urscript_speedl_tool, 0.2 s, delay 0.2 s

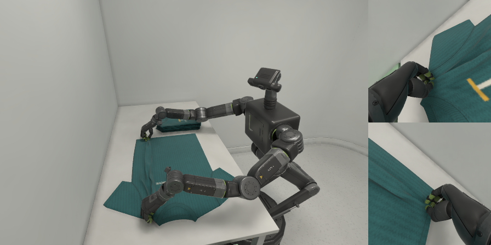R -258 769 1144, -1 100 -1, -98 -2 -19, 0, tips 17 45 121, 24 61 125, 5 60 125, -12 55 122, -28 58 109. L -140 768 547, -1 100 0, 98 1 19, 0, tips 18 -49 120, 25 -60 126, 4 -57 124, -12 -53 122, -28 -56 109. Base. Camera 784, 0 48 88, 100 0 0

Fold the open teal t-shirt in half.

speedl(in_tool([0.000, 0.000, 0.000, 0.00, 0.00, 0.00]), a=5) # right
rq_move(254) # right
set_thumb([0.000, 0.000, 0.000]) # right
set_index([0.000, 0.000, 0.000]) # right
set_middle([0.000, 0.000, 0.000]) # right
set_ring([0.000, 0.000, 0.000]) # right
set_little([0.005, -0.004, 0.000]) # right
speedl(in_tool([0.000, 0.000, 0.000, 0.00, 0.00, 0.00]), a=5) # left
rq_move(255) # left
set_thumb([0.001, -0.006, -0.003]) # left
set_index([0.000, 0.006, 0.002]) # left
set_middle([-0.002, 0.006, 0.000]) # left
set_ring([0.000, 0.008, 0.000]) # left
set_little([0.005, 0.001, 0.000]) # left
set_base([0.000, 0.000, 0.00])
